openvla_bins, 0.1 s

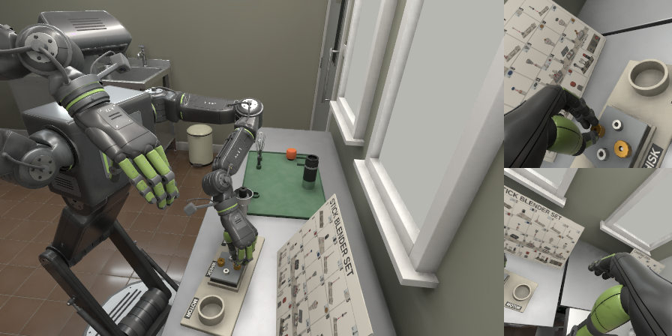R -181 28 488, -4 86 51, 92 23 -32, 96, tips 15 -12 123, 21 106 124, 4 106 125, -13 107 122, -28 104 102. L -42 254 829, -4 86 51, -68 -40 61, 6, tips 14 -37 125, 24 -56 125, 7 -60 128, -9 -40 66, -21 -39 60. Base. Camera 721, 3 -86 -51

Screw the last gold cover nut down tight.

128 128 128 128 128 128 255 128 128 128 128 128 128 128 128 128 128 128 128 128 128 128 128 128 128 128 123 124 10 128 128 128 128 128 128 128 129 127 128 128 128 128 128 128 128 128 128
